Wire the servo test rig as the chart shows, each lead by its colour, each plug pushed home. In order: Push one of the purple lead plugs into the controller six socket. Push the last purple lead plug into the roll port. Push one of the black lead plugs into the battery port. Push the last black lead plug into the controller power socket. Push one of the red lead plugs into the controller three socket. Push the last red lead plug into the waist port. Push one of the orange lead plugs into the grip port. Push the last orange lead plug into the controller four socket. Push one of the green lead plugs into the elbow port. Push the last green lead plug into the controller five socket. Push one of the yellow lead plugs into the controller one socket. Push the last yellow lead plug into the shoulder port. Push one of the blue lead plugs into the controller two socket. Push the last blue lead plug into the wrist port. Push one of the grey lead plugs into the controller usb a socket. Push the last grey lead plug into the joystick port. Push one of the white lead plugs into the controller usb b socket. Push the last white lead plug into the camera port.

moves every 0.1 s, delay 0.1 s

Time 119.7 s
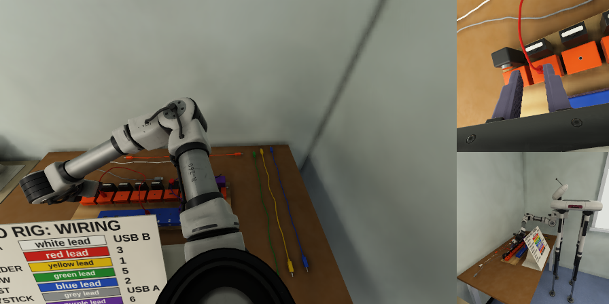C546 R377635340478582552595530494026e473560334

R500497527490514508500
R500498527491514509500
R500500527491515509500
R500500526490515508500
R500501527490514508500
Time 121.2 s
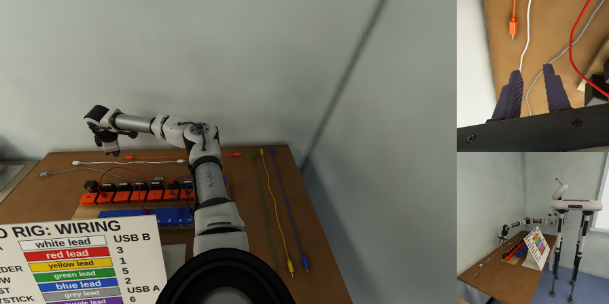C546 R377636383468592523537535414026e481579338

R500507525491514508500
R500509525491515508500
R500511524490515509500
R500514521490514509500
R500519518491514508500
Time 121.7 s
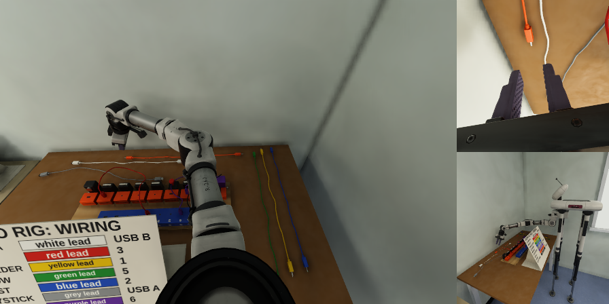C546 R377640396459590516507521402026e476585336

R500522513491515508500
R500525507490515508500
R500522504492513507500
R500517501494510506500
R500511500496506504500
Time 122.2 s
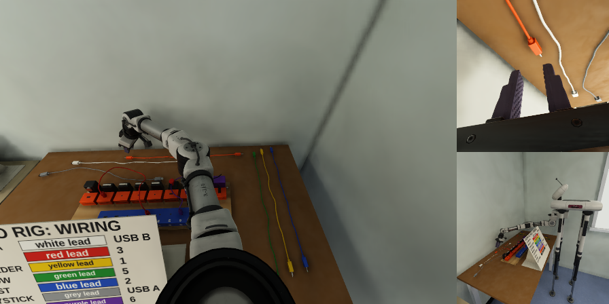C546 R377652401450586513480503402026e474594334

hold
hold
R500500500500500500500
hold
R497503500500500502500
R491508500501500505500
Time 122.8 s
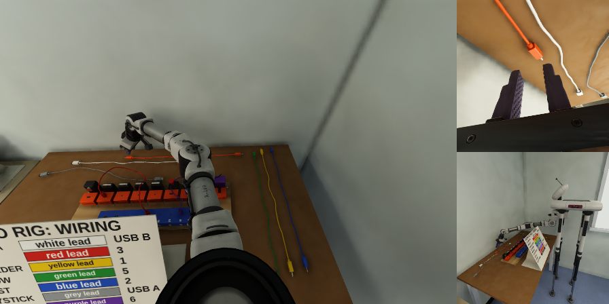C546 R377654401448585513476500403026e474596334

R487512501502499509500
R487513501503498512500
R490515501504498514500
R493515501504498514500
R496515501503499512500
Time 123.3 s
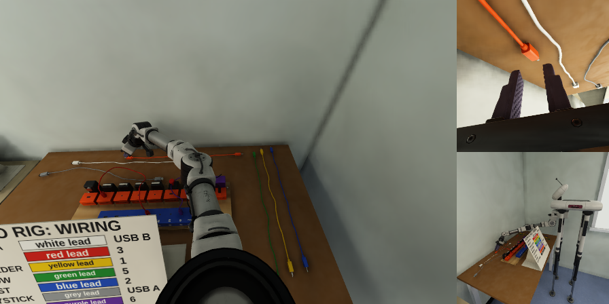C546 R371660402434574514479500402026e475604332

R498515500502499510500
R500511500501499506500
hold
hold
hold
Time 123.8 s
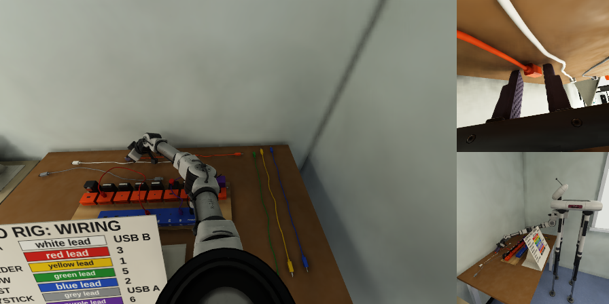C546 R370666402424563515481500402026e477612329

hold
R500500500500500500474
hold
hold
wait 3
R500499500
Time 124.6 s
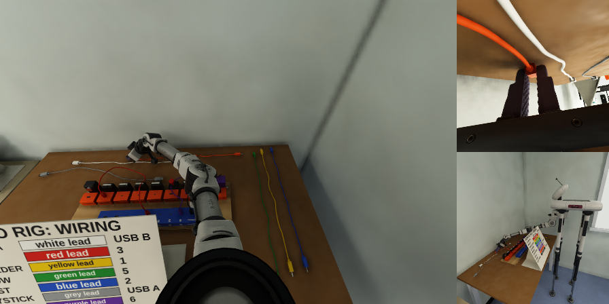C546 R370666402424563515481500402011e477612330

R499492500502499500500
R500483500504496499500
R501472500507492496500
R501465499510489494500
R501462497512487494500
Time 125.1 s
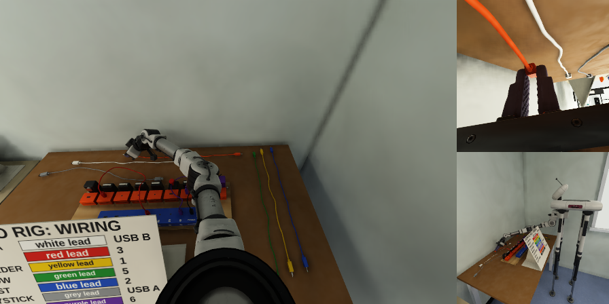C546 R370659402425564514487506401011e479609331

R504463495512487494500
R509466490512487494500
R513468486512487494500
R517472482512486494500
R519478478511486494500
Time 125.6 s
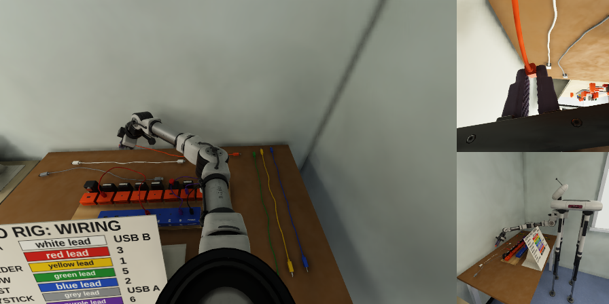C546 R374640398429570512512529405011e488599336

R522484476511487493500
R523488474512487493500
R524491473512486494500
R525495472511486494500
R525497472511487494500
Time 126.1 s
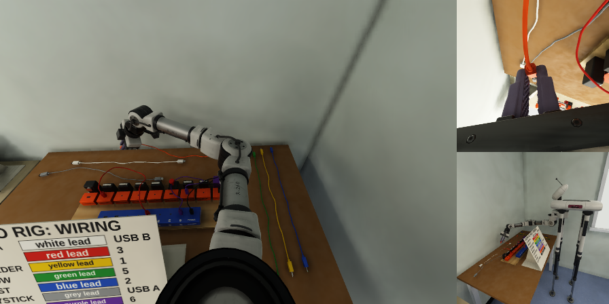C546 R386631385435575512538546420011e505593338

R525498472512487494500
R526498473512487493500
R527498474511487493500
R528498475511487494500
R529499476512486494500
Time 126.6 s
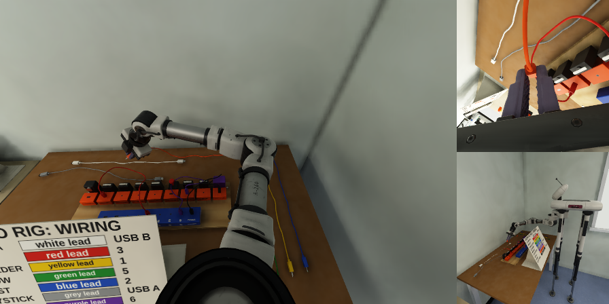C546 R400630370441579514561556443011e521589336

R530499478512486493500
R531498480511487493500
R533499482511487494500
R534499483512487494500
R534499485512487494500
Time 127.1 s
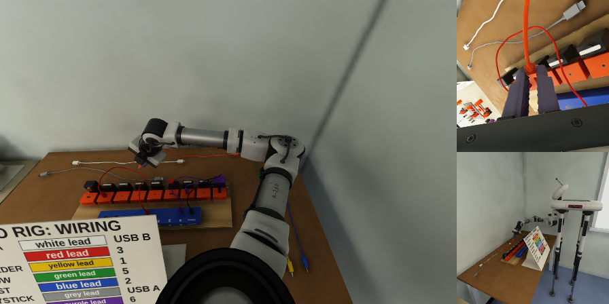C546 R417629358446582518578557474011e537584331

R534500487512487493500
R536500489511487493500
R536500490511487494500
R536500491512487494500
R537500493512487494500
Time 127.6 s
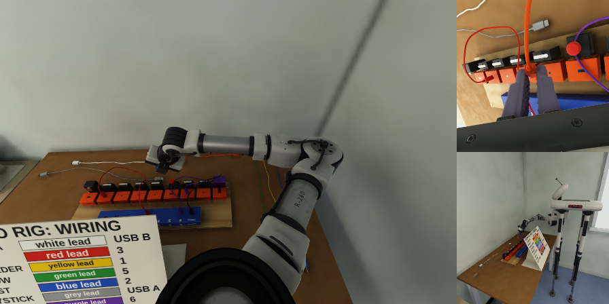C546 R436629352451583524587550506011e554578321

R537501493512487493500
R537502493512487493500
R537503493512487494500
R536505494511487494500
R535510494511487494500
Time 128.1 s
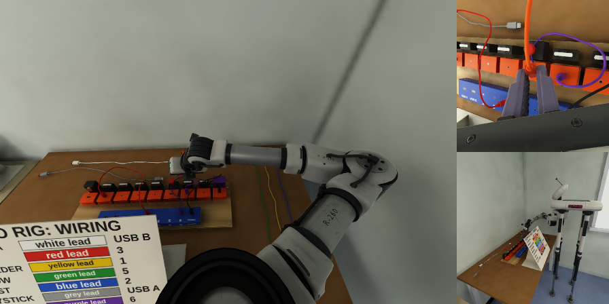C546 R456630348453582532586534538011e570574304

R533515494512487494500e521496464
R529521495512487494500
R523527496512487493500
R514531498512488493500
R505530499511489494500
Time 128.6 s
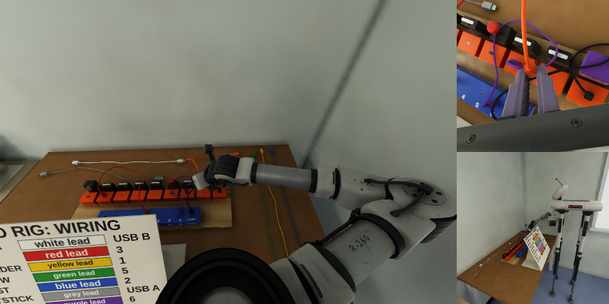C546 R472638345454580539576513563011e580573287

R501524499508492496500
R500516499504495498500
R501508500
hold
R500500500500500500500
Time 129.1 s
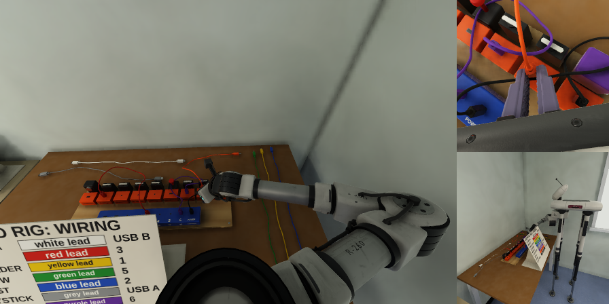C546 R474649345453578542568500574011e581581285

hold
hold
R500500501502500501500
R499500501503500502500
R499500501504500504500
R500500501504500504500
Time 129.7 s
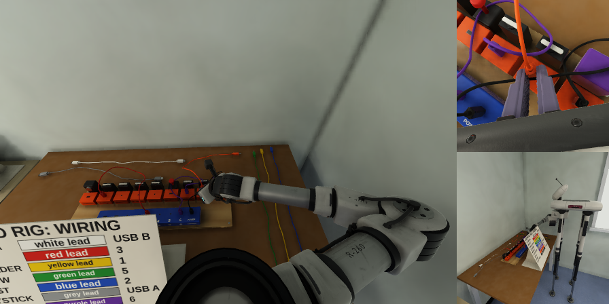C546 R473649345452575545568499574011e582583284

R499500501504500504500
R499500500503500503500
hold
hold
hold
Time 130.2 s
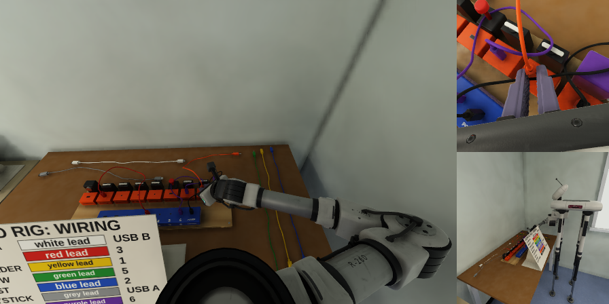C546 R473649345448570548568499574011e583588279

hold
R501502501
R501504501
R500505500
R500505500e498503501
R500506500e499502501
R500508500
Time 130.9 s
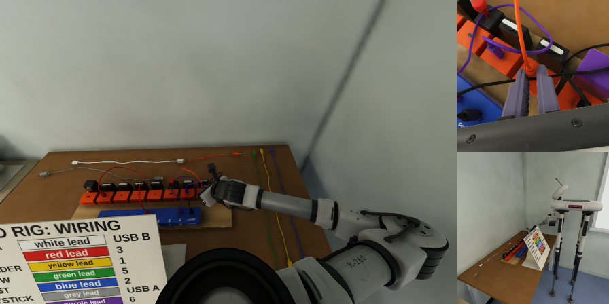C546 R473651345448570548567499574011e583589278

R500510500
R500501501500500500500
R500501501498500499500
hold
hold
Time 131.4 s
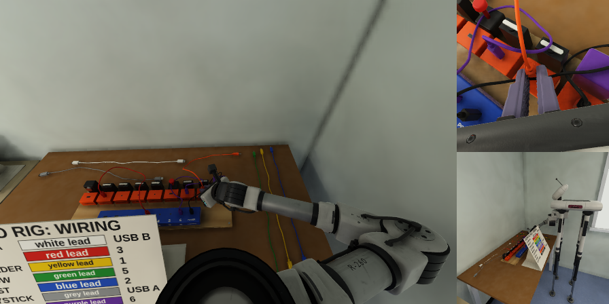C546 R473651345447569549567499574011e583590277

hold
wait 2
R500502500
R500503500
hold
hold
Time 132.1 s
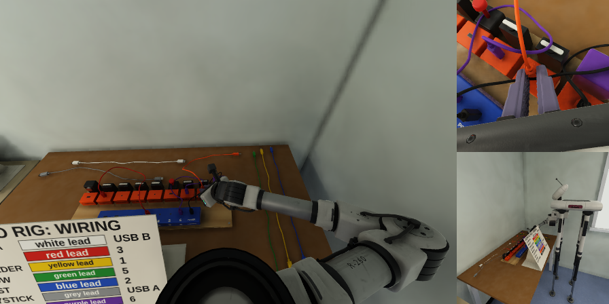C546 R473651345447569549567499574011e583590278

hold
R499503500
hold
R500504501
R501503501
R501503500
R500504500499501499500
R500504499
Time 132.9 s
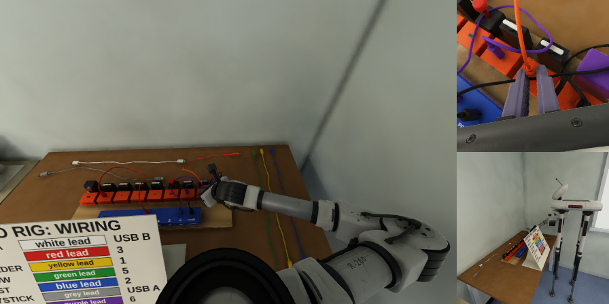C546 R473651345447569549567499574011e583590278

hold
R500503499
R499503499
R498503500
hold
R498504501
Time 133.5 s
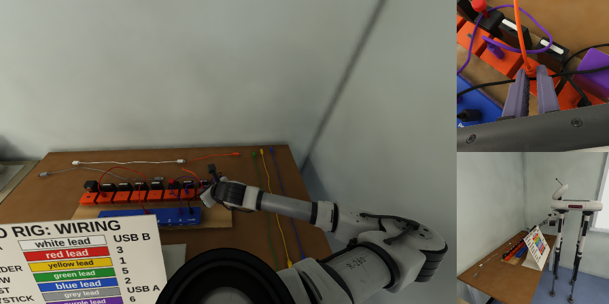C546 R473651345448570549568499573011e583591278

R498504502
R498503502
R499503503
R499503504
R500504503
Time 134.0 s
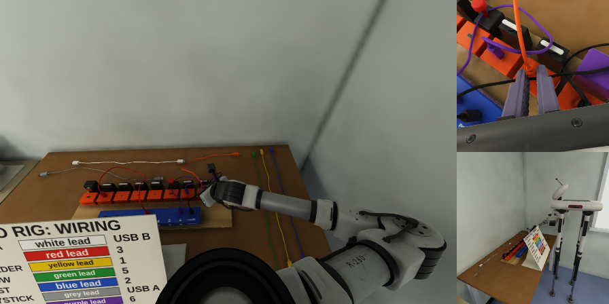C546 R473651346448570549568499574011e583590279

R502503501
R503503500
R504503499499500499500
R505504499
R504504498
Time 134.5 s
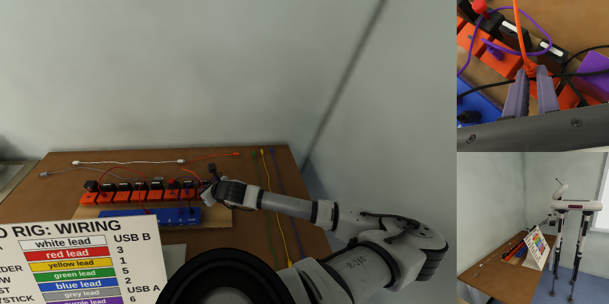C546 R473651346447569549567500574011e583590278

R502503497
R501504497
R499504498
hold
R499503499
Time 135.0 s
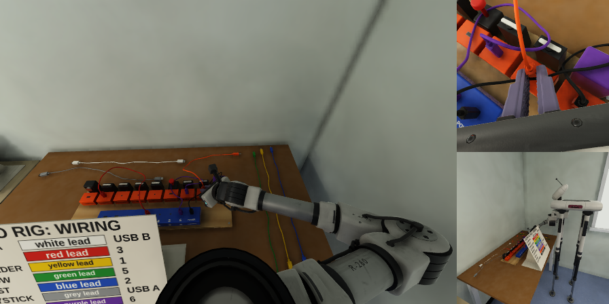C546 R474651345448569549568499574011e583590277

R500503500
R500503500499501499500
hold
R499504500499501500500
R498504499
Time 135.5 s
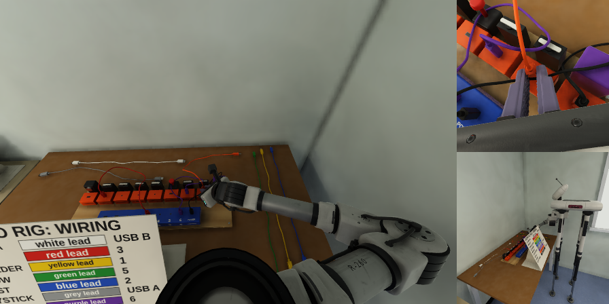C546 R474651345449570550568498573011e583591277

R497503498
R496503499
R494504499
R493503498
R493503499
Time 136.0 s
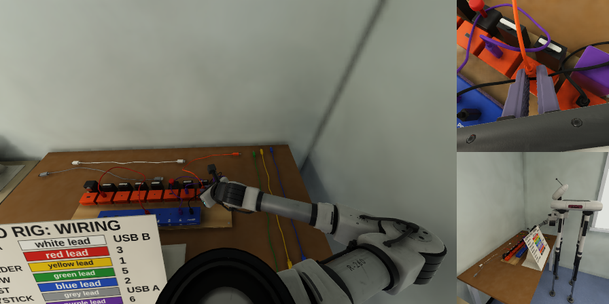C546 R473651345449570550569498572011e583592277

R495503500
R495503501
R498503501499500500500
R500503502
R501503503
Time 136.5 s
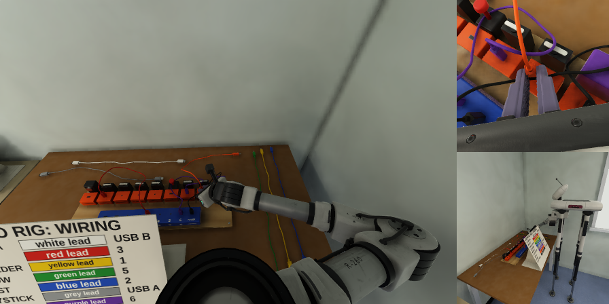C546 R472651345449570550569499573011e582593279

R503503503
R504504503
R504503503
R504503503
R504504503
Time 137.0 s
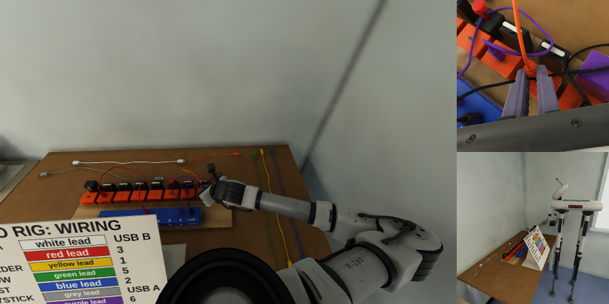C546 R473651346448570549569500573011e583592278

hold
R504503502
R505504501
hold
R502503499
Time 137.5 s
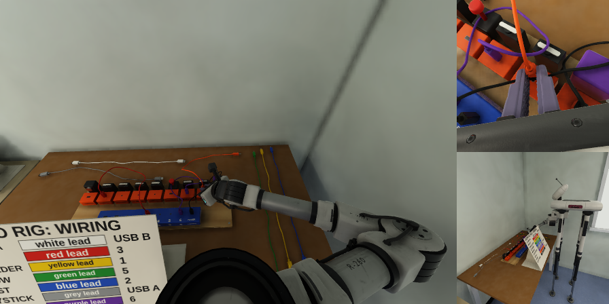C546 R474651346448569549569500573011e583591277

hold
R502504498
R501504498
R501503497
hold
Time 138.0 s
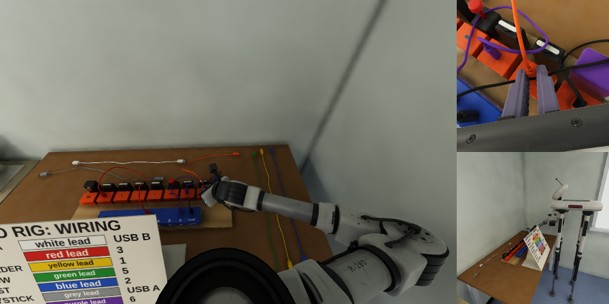C546 R474651346448569550569499573011e583592277

R500504497
hold
R499504497
R498504496
hold
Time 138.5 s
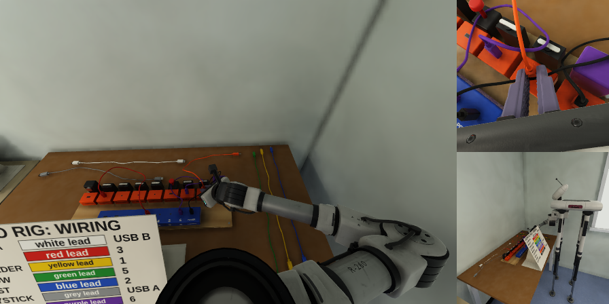C546 R474651345449569550569499572011e583592276

R498503497
R498502500
R498501500
R499502500
R499503500500500500500
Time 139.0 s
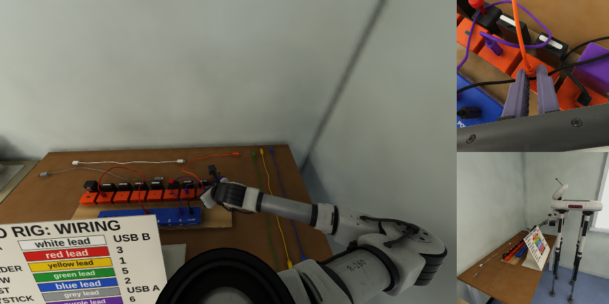C546 R474652344449571549569499572011e583592277

R500504500
R500504500499500499500
R500504500
R500504500
R500504500500501500500
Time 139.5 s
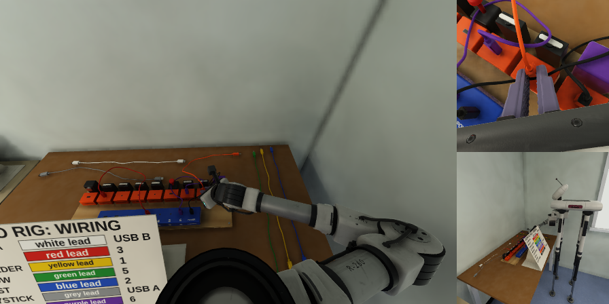C546 R474653344450571549569499572011e583593277

R500505500
hold
R500506500
hold
R500506500499500500500
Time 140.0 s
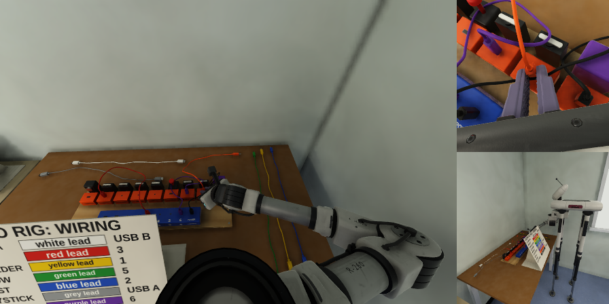C546 R474653345450570551570498572011e583595276

R500506500500500500500
R500506501
hold
R500501501500500500500
hold
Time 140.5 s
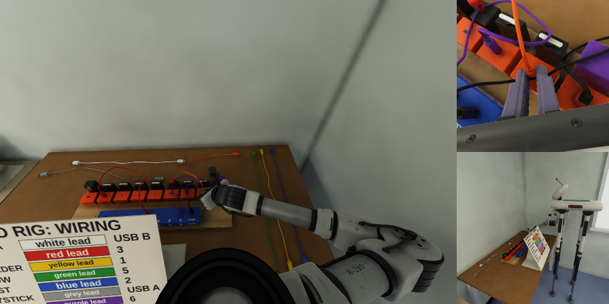C546 R474653345449569551569498572011e583595275

hold
hold
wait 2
R500503500
R500505500
R500508501
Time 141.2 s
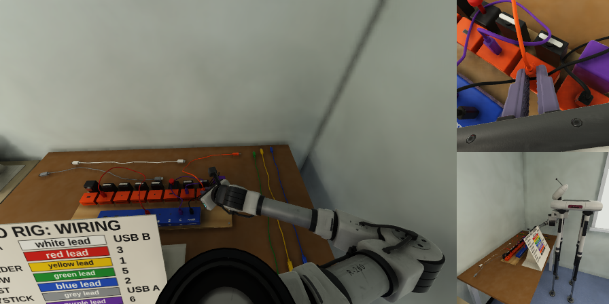C546 R474653344449569551569498572011e583596274

R500510501
R500513501
R500515501
R500501501500500500500
R500501501498500499500
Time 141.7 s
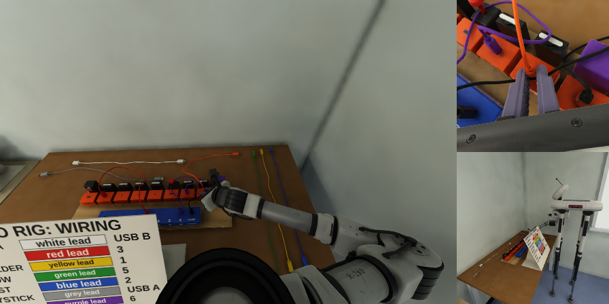C546 R474654345448567553569497572011e583598273

hold
hold
hold
hold
R499501501495500496500
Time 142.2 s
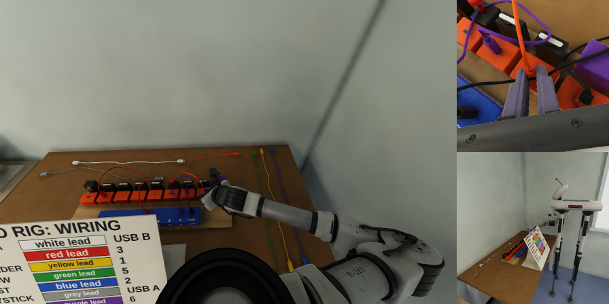C546 R474653344448568552569498572011e583597273

R498500502491500493500
R498500502491501493500
R498500502492501494500
hold
hold
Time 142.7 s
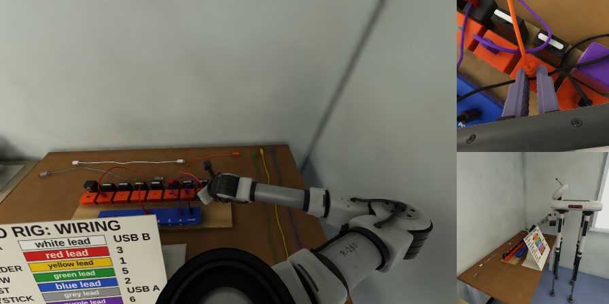C546 R473653345457580542570500572011e580588286

R499501500500500500500
hold
hold
hold
R499503500
R499505500
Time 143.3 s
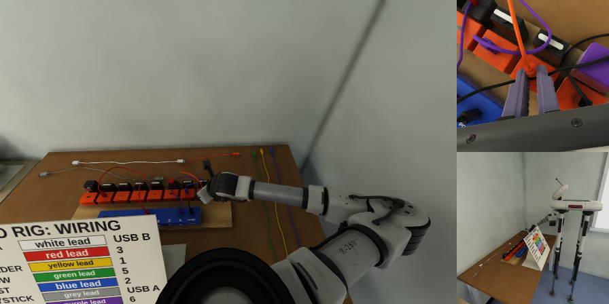C546 R473653345457580542570500572011e580587287

R499508500
R499510500
R499511500
R499511500
R500501501500500500500
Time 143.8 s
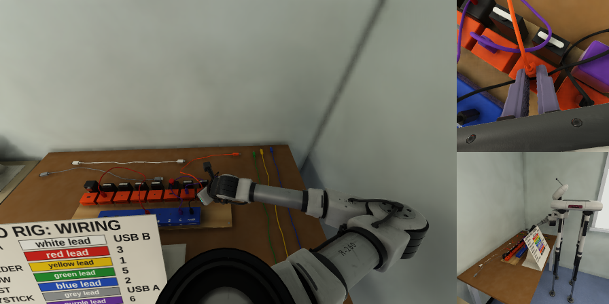C546 R473655345457579543570499572011e580589286

R499501501498500499500
hold
R499501500500500500500
hold
hold
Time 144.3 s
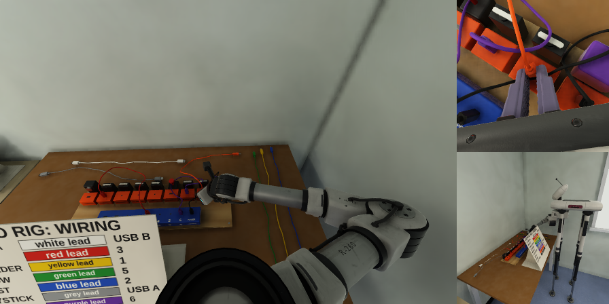C546 R473654345457580542570500572011e580588286

hold
R499503500
R499505500499499500500
R499508500
R499510500
R499513500
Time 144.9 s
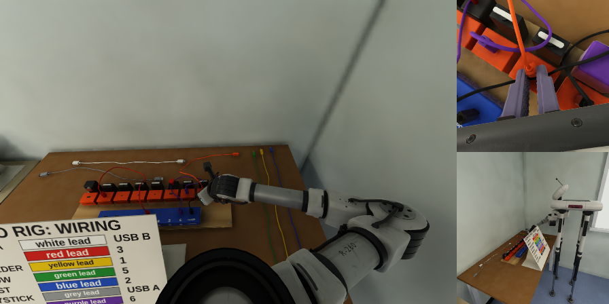C546 R473655345456579543569499572011e580589286

R500501501500500500500
R499501501498500499500
hold
hold
hold
